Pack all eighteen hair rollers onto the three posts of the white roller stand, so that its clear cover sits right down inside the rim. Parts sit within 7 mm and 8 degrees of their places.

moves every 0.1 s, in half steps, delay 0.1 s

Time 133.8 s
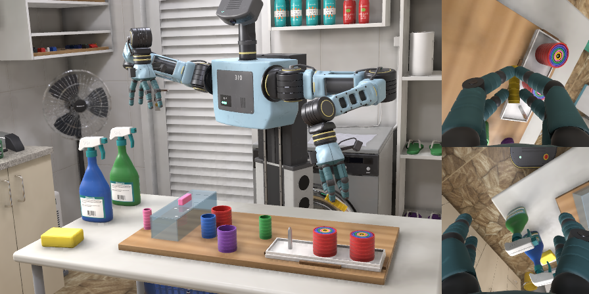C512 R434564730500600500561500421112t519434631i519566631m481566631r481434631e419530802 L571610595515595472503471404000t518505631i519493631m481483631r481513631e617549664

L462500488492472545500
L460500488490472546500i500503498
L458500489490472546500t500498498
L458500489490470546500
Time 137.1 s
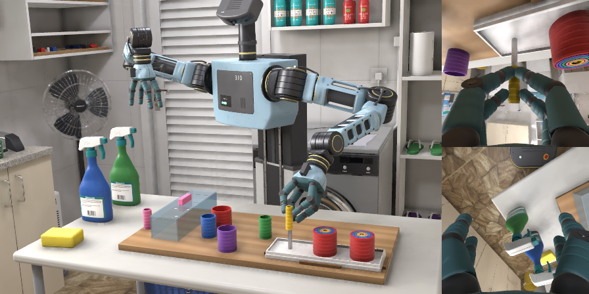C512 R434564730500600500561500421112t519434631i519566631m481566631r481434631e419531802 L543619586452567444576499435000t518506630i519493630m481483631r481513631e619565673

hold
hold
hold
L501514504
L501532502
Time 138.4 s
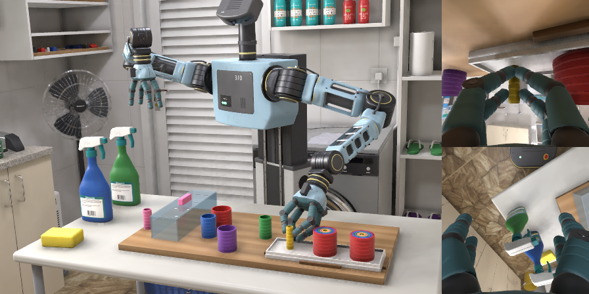C512 R434564730500600500561500421112t519434631i519566631m481566631r481434631e419531802 L543632586452567444576499435000t518506630i519493630m481483631r481513631e617568670

hold
hold
hold
L503498501
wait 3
Li500503498
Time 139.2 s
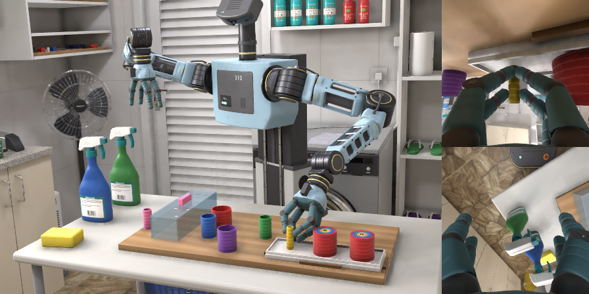C512 R434564730500600500561500421112t519434631i519566631m481566631r481434631e419531802 L543632586452568444576499435000t518506630i519493630m481483631r481513631e617568670

Lt500504500i500497500m500502499r500499499
Lt500516501i500485501m500494500r500508500
Lt500521501i500479501m500489500r500514500
Lt500519500i500481500m500489500r500514500
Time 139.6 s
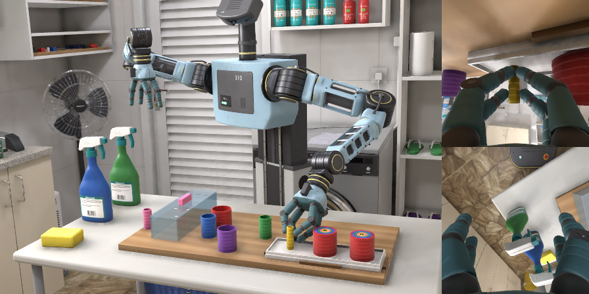C512 R434564730500600500561500421112t519434631i519566631m481566631r481434631e419531802 L543632586452568444576499435005t518511631i519490631m481482631r481514631e617568670

hold
Lt500504500i500495500m500497500
hold
L501494502
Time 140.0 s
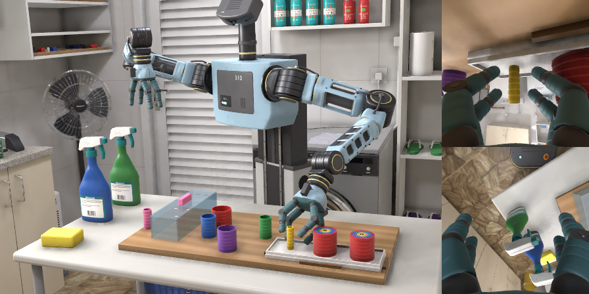C512 R434564730500600500561500421112t519434631i519566631m481566631r481434631e419531802 L543632586452568444576499435042t518529631i519471631m481472631r481528631e617568670

L501476502t500499500i500501500
L499454503
L499424503502500499500
L499406503505500496500e509478508
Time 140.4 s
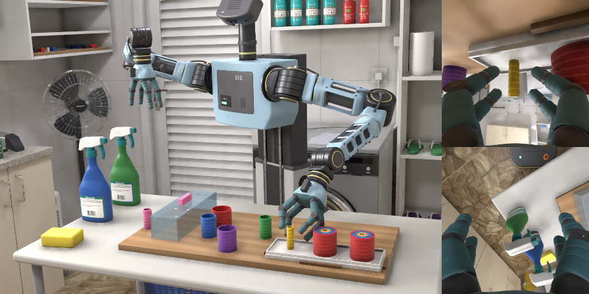C512 R434564730500600500561500421112t519434631i519566631m481566631r481434631e419531802 L543628585452568444576499435041t518529631i519472631m481472631r481528631e618567671

L497418499515500488500
L494444496524500479500
L491468492533500474500
L490480491538500470500
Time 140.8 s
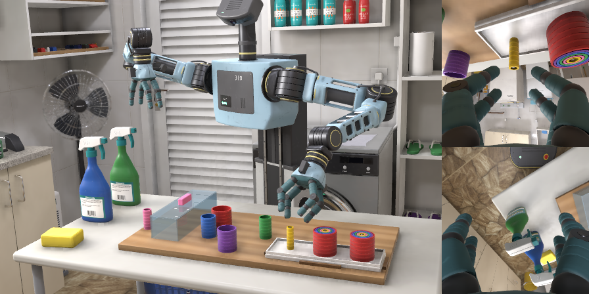C512 R434564730500600500561500421112t519434631i519566631m481566631r481434631e419531802 L543617585457575449576499435040t518528631i519472631m481472631r481528631e618563670

L490484491540500467500
L489486493541500467500
L489486493540500467500
L489486493540500467500
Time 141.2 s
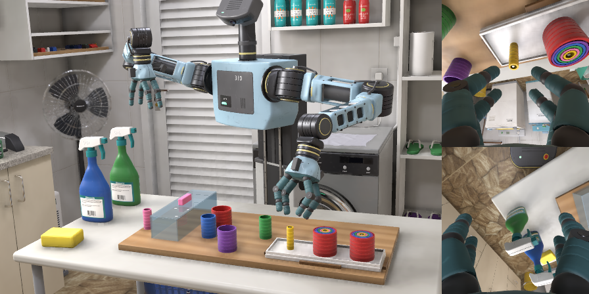C512 R434564730500600500561500421112t519434631i519566631m481566631r481434631e419531802 L542615584471590466576500434040t518528631i519472631m481472631r481528631e613558658

L489486491540500467500
L489486493540500467500
L489488493536500471500
L490488497531500474500
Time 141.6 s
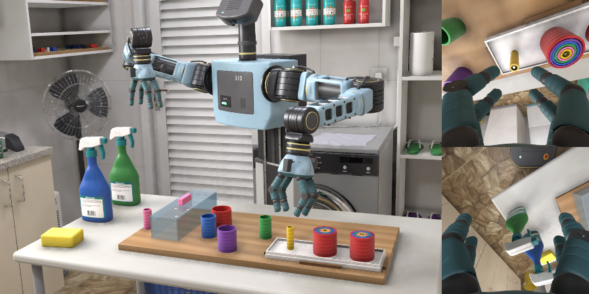C512 R434564730500600500561500421112t519434631i519566631m481566631r481434631e419531802 L541614583487598486575500434040t518528631i519472631m481472631r481528631e603553646

L493490498523500480500
L496492499516500484500
L498496501509500490500
hold
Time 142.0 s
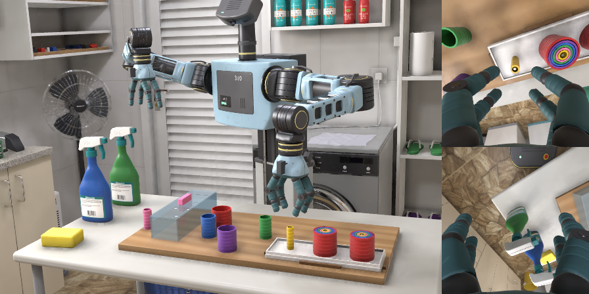C512 R434564730500600500561500421112t519434631i519566631m481566631r481434631e419531802 L540613582498600498575500434040t518528631i519472631m481472631r481528631e594551639

L499498503
hold
hold
hold
L479498513500506500500t500495500i500505500m500505500r500495500
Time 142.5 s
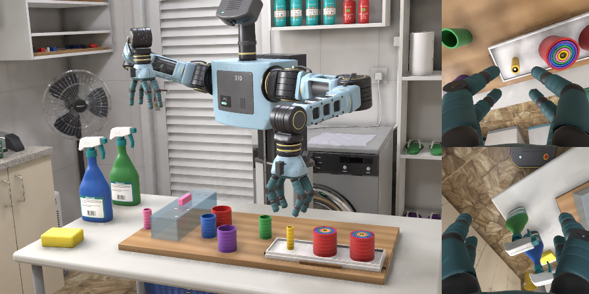C512 R434564730500600500561500421112t519434631i519566631m481566631r481434631e419531802 L540613582500600500575500434040t518528631i519472631m481472631r481528631e592550638

L456498526500514500500
L421498546500520500500t500495500i500505500r500495500
L392498562500522500500t500495500i500505500m500505500r500495500
L373498573500522500500t500495500i500505500m500505500r500495500e447486474
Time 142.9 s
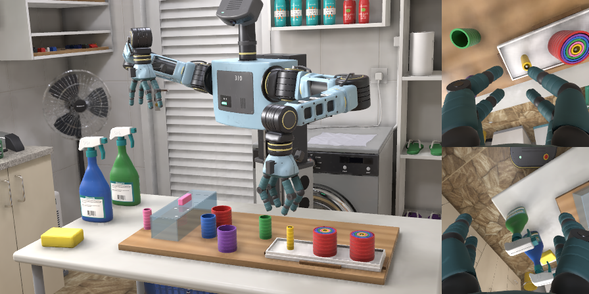C512 R434563730500600500561500421112t519434631i519566631m481566631r481434631e419531802 L533613586500600500571500430030t518523631i519477631m481477631r481524631e591550637

L363498577500522500500t500497499i500505499m500505499r500495499e433480470
L360498580500522500500t500498500i500502500m500502500r500497500
L360498580501522502500t500496499i500505499m500505499r500494499
L362498579501522502500t500501500i500499500m500499500r500501500
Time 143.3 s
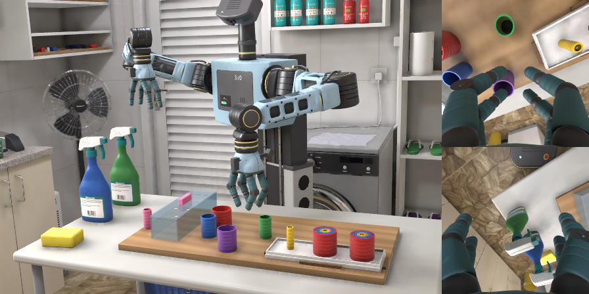C512 R434564730500600500561500421112t519434631i519566631m481566631r481434631e419530802 L512613597501600500562499422022t518519631i519481631m481481631r481519631e581548633

L360498580501522502500t500501500i500499500m500499500r500501500
L360498580501522502500e389486479
L360498580501522502500e381482486
L360498580501522502500
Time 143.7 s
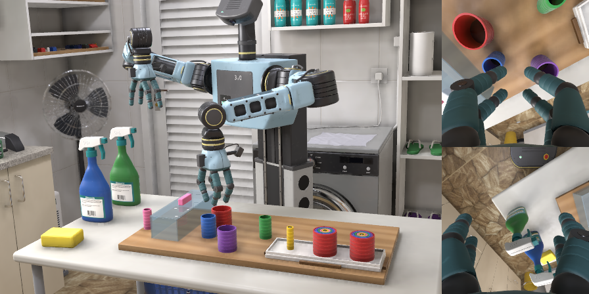C512 R434563730500600500561500421112t519434631i519566631m481566631r481434631e419530802 L491613610501600500553500415022t518519631i519481631m481481630r481519631e567546629

L360496580499522503500
L360498580499522503500
L362500579501522502500
L362504577501522502500
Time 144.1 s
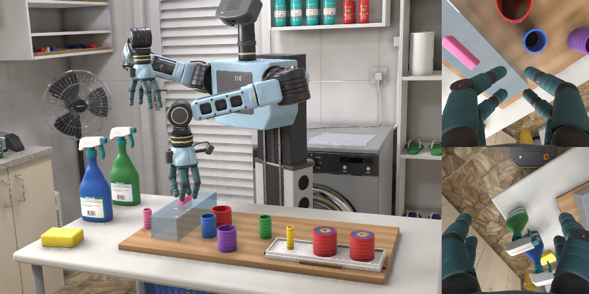C512 R434564730500600500561500421112t519434631i519566631m481566631r481434631e419531802 L470613622500600500543500410022t518519631i519481631m481481631r481519631e548543629

L363514577501522502500
L378530569499522503500
L397546559499522503500
L431552541499520503500
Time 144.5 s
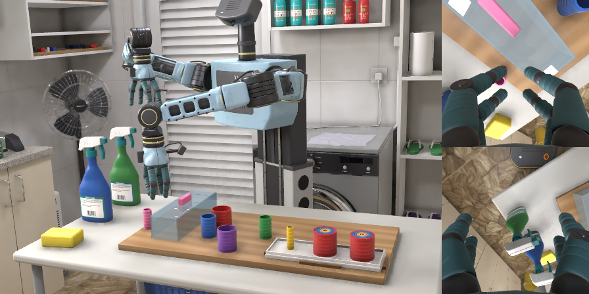C512 R434564730500600500561500421112t519434631i519566631m481566631r481434631e419531802 L450615633501600500532500405022t518519631i519481631m481481631r481519631e527545634

L460550524499518503500
L482534510
hold
L502508499
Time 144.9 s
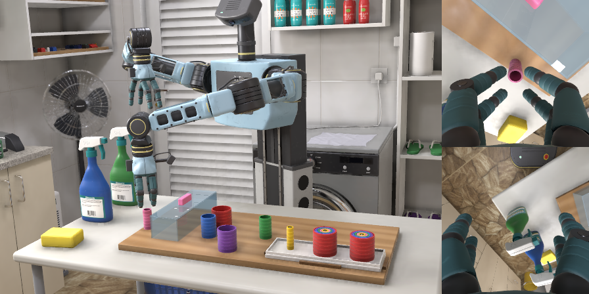C512 R434564730500600500561500421112t519434631i519566631m481566631r481434631e419531802 L443622637500600500523500403022t518519631i519481631m481481631r481519631e518550639

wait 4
L503498501
hold
L504498501
hold
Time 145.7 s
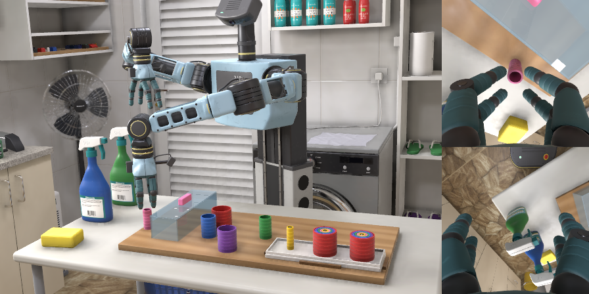C512 R434564730500600500561500421112t519434631i519566631m481566631r481434631e419531802 L443623637500600500523500403022t518519631i519481631m481481631r481519631e518550639

hold
hold
L503516501t500496500i500504500m500504500r500496500
L503530501
L503540501t500496500r500496500
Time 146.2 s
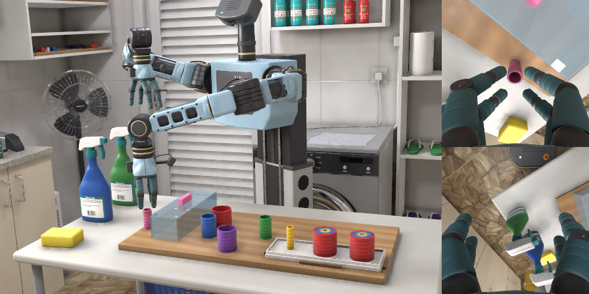C512 R434564730500600500561500421112t519434631i519566631m481566631r481434631e419531802 L443623637500600500523500403021t518519631i519481631m481481631r481519631e518550639

L503538501t500496500i500504500m500504500r500496500
L503526501t500496500i500504500r500496500
Lt500496500i500504500m500504500r500496500
Lt500496500i500504500m500504500r500496500
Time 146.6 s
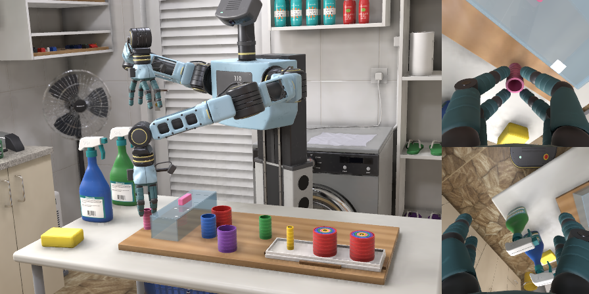C512 R434564730500600500561500421112t519434631i519566631m481566631r481434631e419531802 L443629637500600500523500403011t518513631i519486631m481486630r481514631e517553640

Lt500496500i500504500r500496500
Lt500496500i500504500m500504500r500496500
Lt500496500i500504500r500496500
Lt500496500i500504500m500504500r500496500
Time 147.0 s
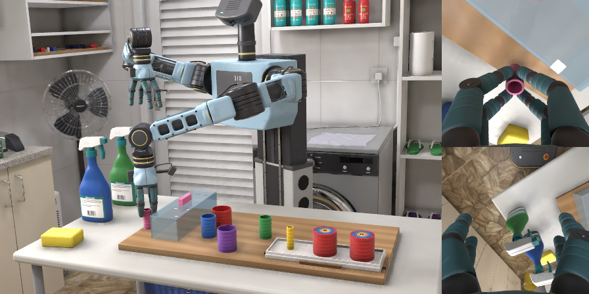C512 R434564730500600500561500421112t519434631i519566631m481566631r481434631e419531802 L443630637500600500523500403002t518509631i519490631m481490631r481509631e517554640

L503494501i500504500m500504500r500496500
L503480501i500504500m500504500r500501500
L503460501i500502499m500501499r500498499
L504426499500504500500t500494497i500508496m500507496r500492496
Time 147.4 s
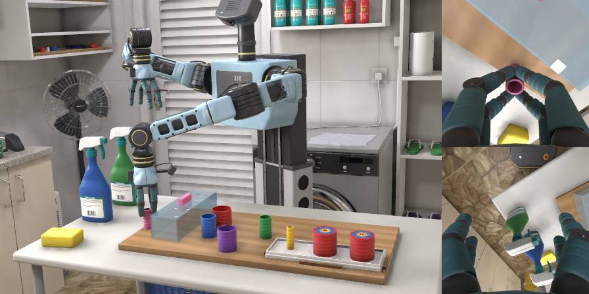C512 R434564730500600500561500421112t519434631i519566631m481566631r481434631e419531802 L443629637500600500523500403000t518506631i519492632m481492631r481507631e517553640

L509398497500510500500t500490495i500514493m500513493r500485493
L531386485500514500500t500488494i500517491m500516492r500483491
L558390472500516500500t500489495r500484492
L590418454502518499500i500516492e584456463
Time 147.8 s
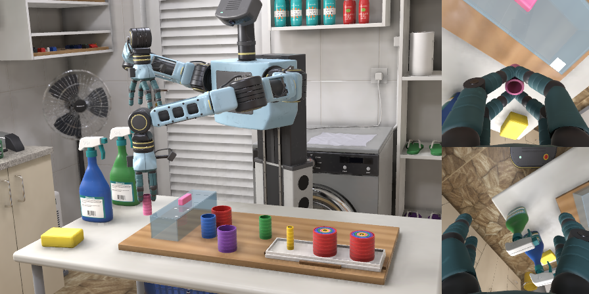C512 R434564730500600500561500421112t519434631i519566631m481566631r481434631e419531802 L444617637499600499519500402000t518505630i519494631m481493630r481505630e520547638

L615450441501518497500
L629478432501518497500
L637492430501518497500
L638498429499516498500
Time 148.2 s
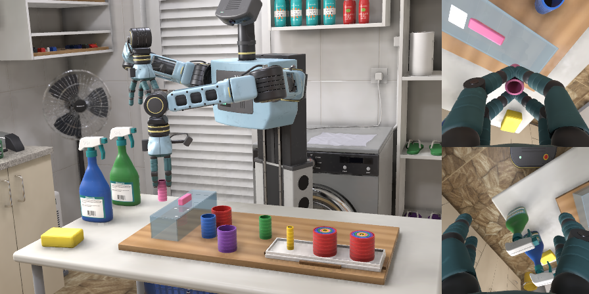C512 R434564730500600500561500421112t519434631i519566631m481566631r481434631e419530802 L458606629499600500510500401000t519505630i519494631m481493630r481504630e535542632

L638498429500516500500
L640500428499516498500
L640500428501518497500
L640502428501518497500
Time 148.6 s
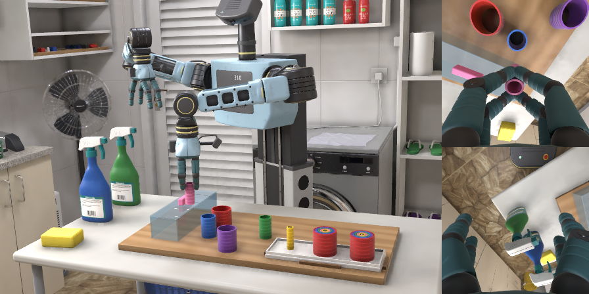C512 R434564730500600500561500421112t519434631i519566631m481566631r481434631e419530802 L478606617499600499502499400000t519505630i519494631m481493630r481504630e555543628

L638500429501518497500
L638500429499518498500
L638500429499518498500
L640500428499516498500
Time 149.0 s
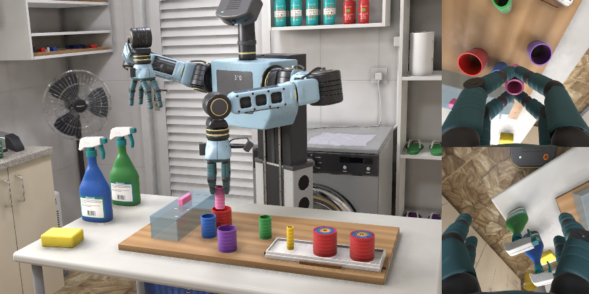C512 R434564730500600500561500421112t519434631i519566631m481566631r481434631e419530802 L499606605499600500492500400000t519505630i519494631m481493630r481504630e572545630

L640500427499516498500
L638502429499516498500
L635504430499518498500
L625510438499518498500
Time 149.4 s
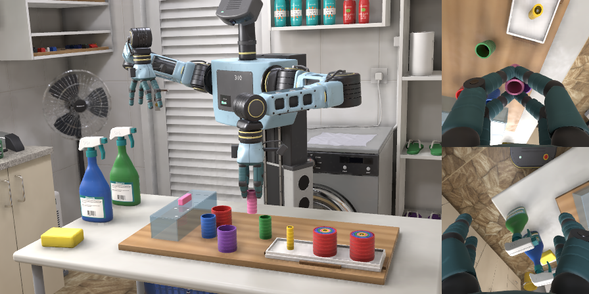C512 R434564730500600500561500421112t519434631i519566631m481566631r481434631e419530802 L520606593499600500483500401000t519505630i519494631m481493630r481504630e585548634

L606514446499516498500
L578518463499514498500
L551520476497512499500
L528514488
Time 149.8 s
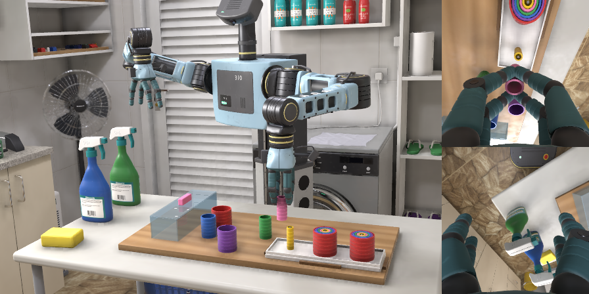C512 R434563730500600500561500421112t519434631i519566631m481566631r481434631e419530802 L536608584500600501475500403000t519505630i519494631m481493630r481504630e591550637

hold
hold
hold
hold
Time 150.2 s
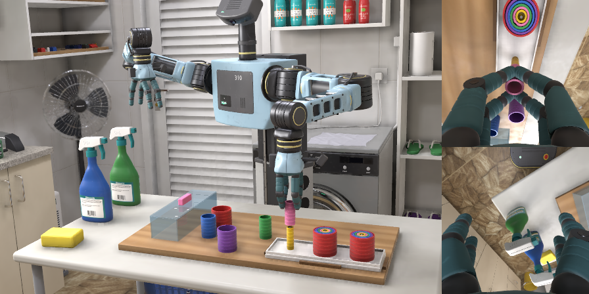C512 R434564730500600500561500421112t519434631i519566631m481566631r481434631e419530802 L540610582500600500471500404000t519505630i519494631m481493630r481504630e592550638

hold
hold
L497498503
hold
L498498505
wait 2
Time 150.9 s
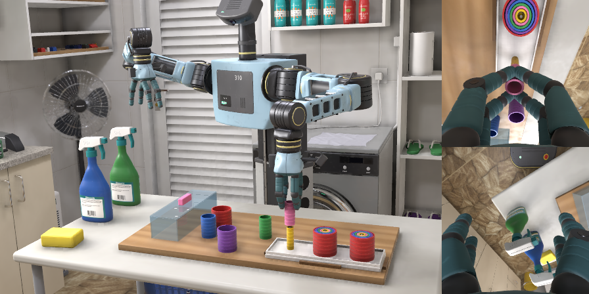C512 R434564730500600500561500421112t519434631i519566631m481566631r481434631e419530802 L540610582500600500472500404000t519505630i519494631m481493630r481504630e592550638

hold
L501502502501502497500
L500508500
L498516501503500497500
L498526501501500497500
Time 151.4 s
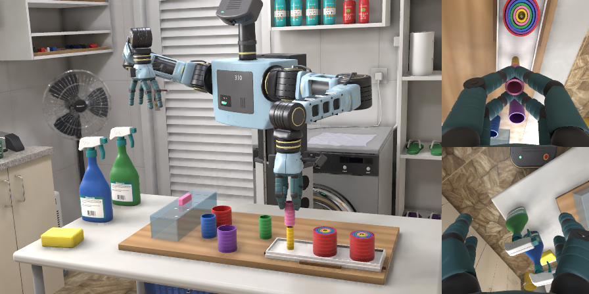C512 R434564730500600500561500421112t519434631i519566631m481566631r481434631e419530802 L540611582501600500471500404000t519505630i519494631m481493630r481504630e592550638

L499538503
L499550503
L501560504
L501564502
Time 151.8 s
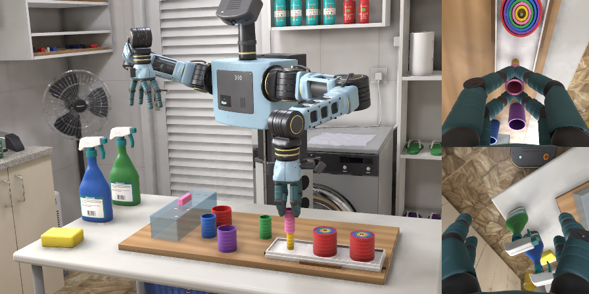C512 R434564730500600500561500421112t519434631i519566631m481566631r481434631e419530802 L539616582502600501471501404000t519505630i519494631m481493630r481504630e590550637

L501556502
L501542502
hold
L501510504
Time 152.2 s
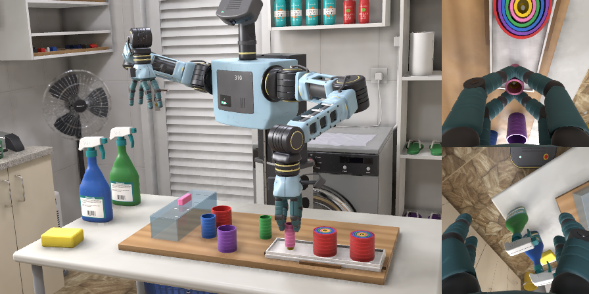C512 R434564730500600500561500421112t519434631i519566631m481566631r481434631e419530802 L539625582502600501471501404000t519505630i519494631m481493630r481504630e589551636

hold
hold
hold
Lt500493496i500513493m500512494r500489494
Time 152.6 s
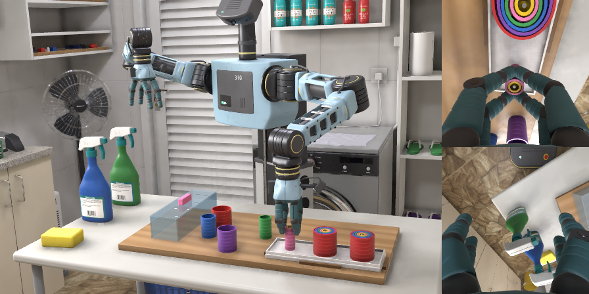C512 R434564730500600500561500421112t519434631i519566631m481566631r481434631e419530802 L539627582502600501471501404000t519505630i519494631m481493630r481504630e589551636

Lt500504499i500500497m500500498r500502498
Lt500517501i500485500m500486501r500516501
Lt500518501i500480501m500481501r500521501
Lt500517501i500481502r500519502
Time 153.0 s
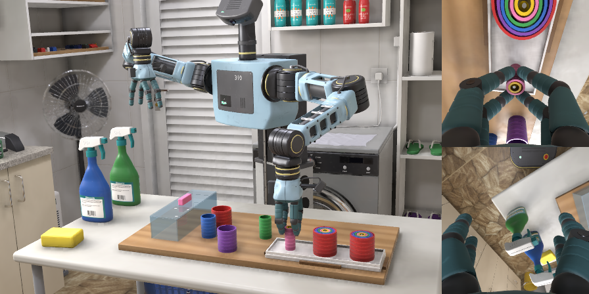C512 R434564730500600500561500421112t519434631i519566631m481566631r481434631e419530802 L539627582502600501471501404010t519514631i519488630m481488630r481511630e589551636

Li500489501
Lt500504500r500505500
Lm500498500
L499492503
L499480503
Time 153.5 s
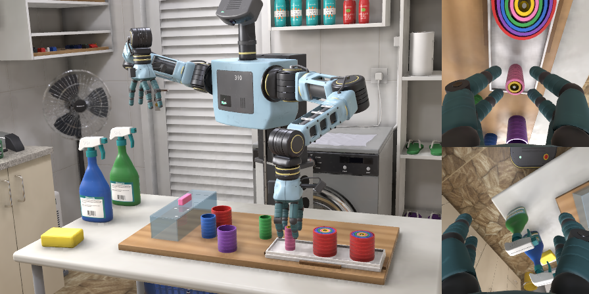C512 R434564730500600500561500421112t519434631i519566631m481566631r481434631e419530802 L539627582502600501471501404036t519526631i519474631m481474631r481526631e589551636

L499460504
L501440504
L491432524500508500500
L473440562501524502500
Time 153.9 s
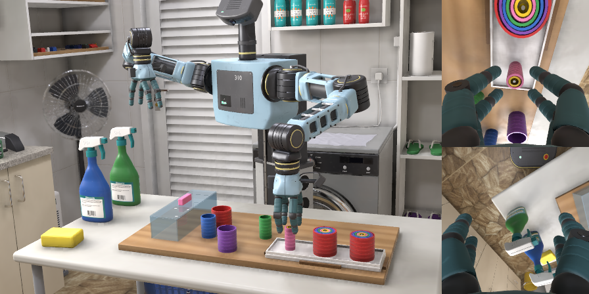C512 R434564730500600500561500421112t519434631i519566631m481566631r481434631e419530802 L539623582502600501471501404037t519526631i519474631m481474631r481527631e590551636

L453458603501538502500
L441478628501548502500
L440500633501554502500
L445526623501556502500
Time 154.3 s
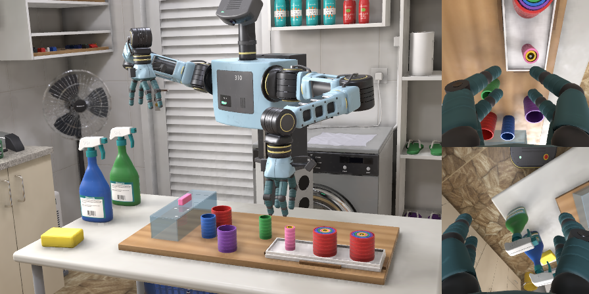C512 R434564730500600500561500421112t519434631i519566631m481566631r481434631e419530802 L534615593501600500457500410037t519526631i519474631m481474631r481527631e594551639

L457542597503552501500
L472548565503546501500
L485540537503534501500
L494526519501522502500
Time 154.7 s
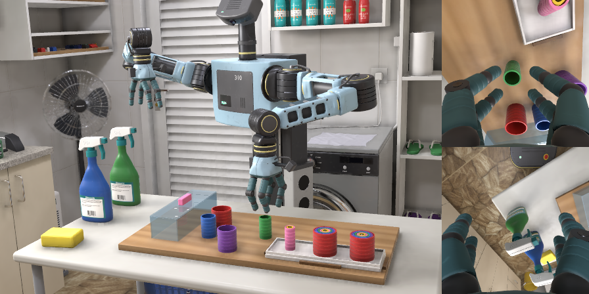C512 R434564730500600500561500421112t519434631i519566631m481566631r481434631e419530802 L527620609501600499434500425037t519526631i519474631m481474631r481527631e596551640

hold
hold
hold
hold
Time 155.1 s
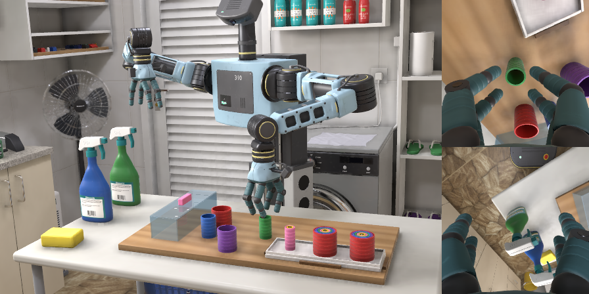C512 R434564730500600500561500421112t519434631i519566631m481566631r481434631e419530802 L526623611500600500427500432037t519526631i519474631m481474631r481527631e595551640

L501516502t500495500i500506500m500505500r500495500
L502530499
L503540501t500495500m500505500r500495500
L503536501t500495500i500506500m500505500r500495500
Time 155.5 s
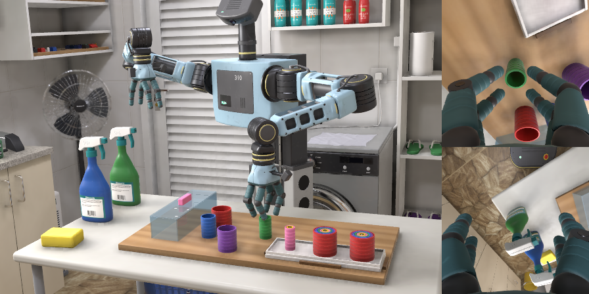C512 R434564730500600500561500421112t519434631i519566631m481566631r481434631e419530802 L526626611500600500427500432028t519522631i519478631m481478631r481523631e595551640

L501524502t500495500i500506500m500505500r500495500
Lt500495500i500506500m500505500r500495500
Lt500495500i500506500m500505500r500495500
Lt500495500i500506500m500505500r500495500
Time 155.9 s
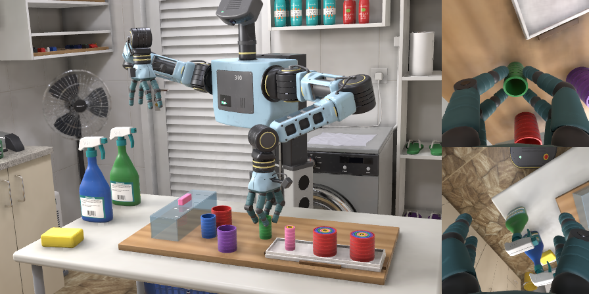C512 R434564730500600500561500421112t519434631i519566631m481566631r481434631e419530802 L526630611500600500427500432016t519516631i519484631m481483631r481518631e594552639

Lt500495500i500506500m500505500r500495500
L501494502t500499499i500502499m500501499r500498499
L501480502t500495498i500508496m500507497r500492497
L500458500500502500500t500492496i500514493m500513494r500486494
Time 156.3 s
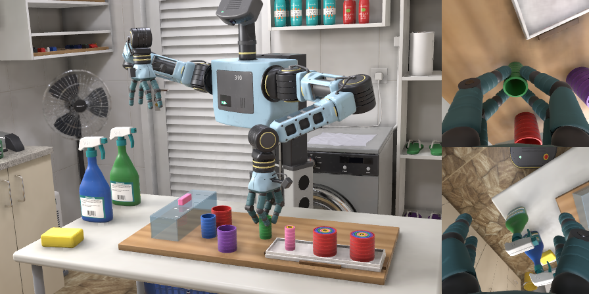C512 R434564730500600500561500421112t519434631i519566631m481566631r481434631e419530802 L526630611500600500427500432011t519514631i519487632m481485631r481516632e594552639

L504426494500510500500t500490496i500517492m500517493r500483493
L509400484500520500500i500514494
L524390458500530500500i500512495m500514494
L535394431500534500500
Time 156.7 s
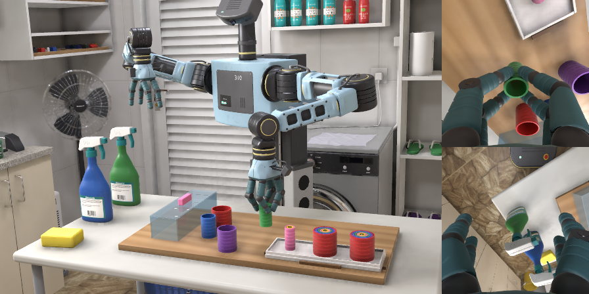C512 R434564730500600500561500421112t519434631i519566631m481566631r481434631e419530802 L527619610500600500423499436004t519511630i519490630m481488630r481514631e596551640

L549420403502536499500
L558452385500536500500
L558482385500536500500
L553502397499536498500
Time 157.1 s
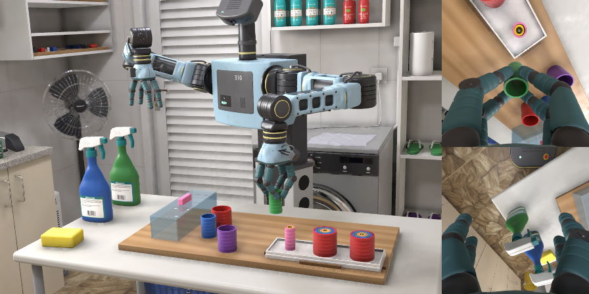C512 R434564730500600500561500421112t519434631i519566631m481566631r481434631e419530802 L533607595499600501413500451004t519511630i519490630m481488630r481514631e596550640

L540514425497532499500
L526520453497526499500
L516516478497518499500
L508510491
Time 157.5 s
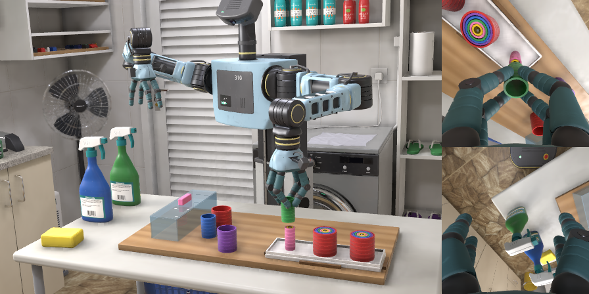C512 R434564730500600500561500421112t519434631i519566631m481566631r481434631e419530802 L539609583500600501406500466004t519511630i519490630m481488630r481514631e593550638

hold
hold
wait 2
L501504502499500503500
L501510502499500504500
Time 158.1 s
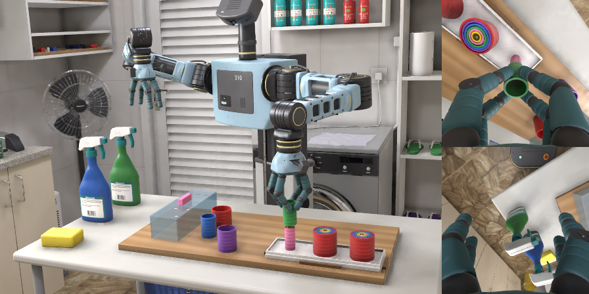C512 R434564730500600500561500421112t519434631i519566631m481566631r481434631e419530802 L540610582500600500405500469004t519511630i519490630m481488630r481514631e592550638

L501518502
L501526502
L501538502
L499552503
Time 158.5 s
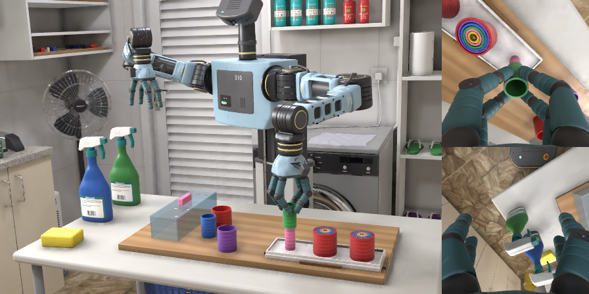C512 R434564730500600500561500421112t519434631i519566631m481566631r481434631e419530802 L540613582498600500405498469004t519511630i519490630m481488630r481514631e592550638

L499562504
L499564504
L501554504
L501540504
